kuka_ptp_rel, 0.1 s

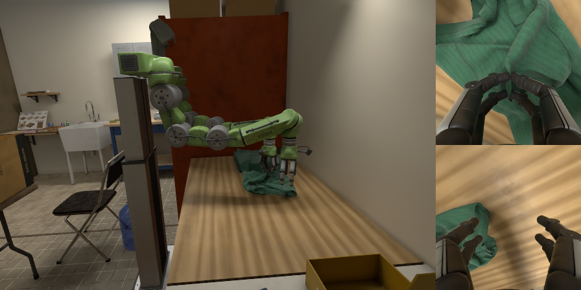R joints 10 15 57 37 126 140 -128, 591 -287 135, 0 0 -100, -44 -90 0, 99, tips 18 -58 146, 18 57 147, -18 58 147, -18 -57 146. L joints -25 24 44 30 41 -121 18, 576 -36 73, 0 0 -100, -66 75 0, 0, tips 18 8 145, 18 -4 143, -18 -7 145, -18 7 144. Torso joints 716. Base. Camera 245 -1193 533, 5 97 -25, 100 -6 -5

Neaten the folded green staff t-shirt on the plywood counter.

R: GRIP(99.7)
L: PTP_REL {A1 0.40, A2 2.16, A3 -2.84, A4 -0.74, A5 -0.76, A6 2.18, A7 -2.56}
